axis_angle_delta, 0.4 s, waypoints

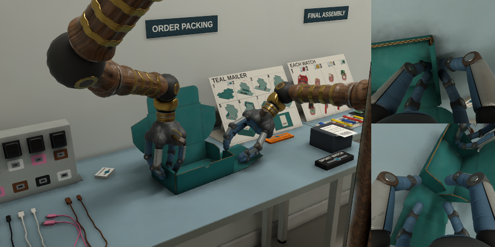R 638 -158 65, 5 77 -64, 100 -7 -1, 76, tips 0 -48 179, 48 0 179, 0 48 179, -48 0 179. L 653 113 53, 1 6 -100, -67 74 3, 26, tips 0 29 174, 14 -2 181, 0 -16 179, -18 11 176. Base. Camera -293 558 590, 82 -46 -34, -50 -87 -4

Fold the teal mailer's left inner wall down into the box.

right position: -0.1 0.0 0.1; rotation: 0.36 -0.69 -0.63 0.2; gripper: 7.6; index: 0.0 0.0 0.0; middle: 0.0 0.0 0.0; ring: 0.0 0.0 0.0
left position: -0.2 0.0 0.1; rotation: 0.45 -0.72 0.53 0.3; gripper: 3.6; thumb: 0.0 0.0 0.3; index: 1.2 0.2 0.0; middle: 0.1 -1.2 -0.1; ring: -1.3 -0.9 0.2
base: 0.0 0.0 0.0
